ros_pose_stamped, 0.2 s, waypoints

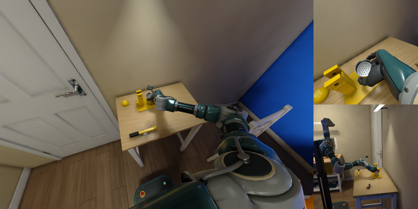R 628 -181 84, 57 43 -70, 59 -81 -1, 44, tips 16 11 125, 15 95 127, 7 45 63, -10 43 56, -22 42 51. Camera 124 -32 651, 58 -22 -78, -36 -93 0
pose: {position: {x: 0.6284, y: -0.1812, z: 0.0843}, orientation: {x: -0.877, y: -0.284, z: -0.366, w: 0.127}}
gripper: {position: 0.0439}
thumb: {thumb_x: 0.0158, thumb_y: 0.0110, thumb_z: 0.1246}
index: {index_x: 0.0145, index_y: 0.0946, index_z: 0.1266}
middle: {middle_x: 0.0066, middle_y: 0.0450, middle_z: 0.0626}
ring: {ring_x: -0.0101, ring_y: 0.0431, ring_z: 0.0559}
little: {little_x: -0.0218, little_y: 0.0417, little_z: 0.0512}

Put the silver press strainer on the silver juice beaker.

pose: {position: {x: 0.6282, y: -0.1812, z: 0.0845}, orientation: {x: -0.877, y: -0.284, z: -0.367, w: 0.127}}
gripper: {position: 0.0466}
thumb: {thumb_x: 0.0152, thumb_y: 0.0079, thumb_z: 0.1245}
index: {index_x: 0.0145, index_y: 0.0935, index_z: 0.1265}
middle: {middle_x: 0.0066, middle_y: 0.0451, middle_z: 0.0626}
ring: {ring_x: -0.0102, ring_y: 0.0434, ring_z: 0.0556}
little: {little_x: -0.0214, little_y: 0.0417, little_z: 0.0512}
